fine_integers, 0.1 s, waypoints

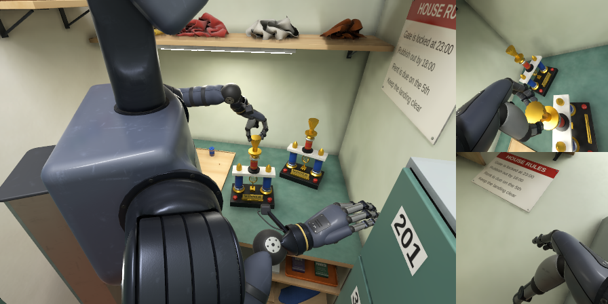R 468 -83 1138, 84 -2 -54, 54 -2 84, 96, tips 15 -12 123, 21 106 124, 4 106 125, -13 107 122, -28 104 102. L 423 404 1123, 0 0 -100, -99 -15 0, 36, tips 15 -20 124, 24 -72 125, 6 -72 125, -10 -40 60, -21 -40 54. Base. Camera 78 -360 1602, 24 80 -55, 96 -29 -1
46831,-8252,113772,16313,15857,8722,9600,1495,-1210,12304,2111,10571,12422,395,10637,12530,-1255,10674,12161,-2815,10439,10221,42309,40437,112336,23759,-20501,31,3633,1509,-2041,12442,2423,-7165,12518,632,-7182,12475,-964,-3997,5968,-2106,-3975,5397,0,0,0

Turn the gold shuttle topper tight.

46891,-8265,113710,16358,15896,8717,9600,1492,-1200,12307,2113,10562,12425,393,10631,12533,-1256,10666,12164,-2815,10434,10224,42436,40395,112374,23183,-21158,34,2234,1697,-4454,11834,2216,-6069,12314,607,-6185,12167,-969,-4004,5841,-2085,-4017,5407,13,62,-3
